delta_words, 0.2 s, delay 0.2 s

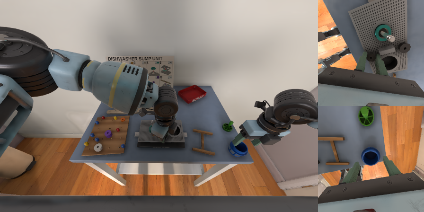R 345 405 189, 0 100 0, 100 0 -1, 68. L 21 423 224, 1 100 -1, 52 0 86, 25. Base. Head 0 46. Camera 487, 0 72 69, 100 0 0

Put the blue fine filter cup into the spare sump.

R right 0 L left 1 near 1 cw 22 close 5 B500500500 E500500
